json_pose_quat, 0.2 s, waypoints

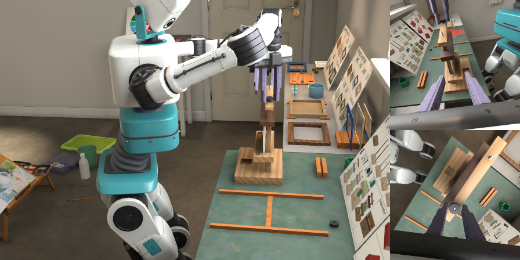R 443 -84 302, 0 0 -100, 98 17 0, 34. L 496 196 237, -24 -83 -50, -96 27 0, 50. Base. Camera 62 -1485 796, 8 92 -38, 99 -11 -4
{"right": {"position": [0.443, -0.084, 0.302], "rotation": [0.001, 0.642, 0.766, 0.002], "gripper": 0.034}, "left": {"position": [0.496, 0.196, 0.237], "rotation": [0.399, 0.522, -0.691, 0.302], "gripper": 0.050}, "base": [0.000, 0.000, 0.000]}

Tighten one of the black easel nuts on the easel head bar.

{"right": {"rotation": [0.001, 0.250, 0.968, -0.001]}, "left": {"position": [0.496, 0.196, 0.236], "rotation": [0.398, 0.522, -0.691, 0.303], "gripper": 0.049}, "base": [0.000, 0.000, 0.001]}
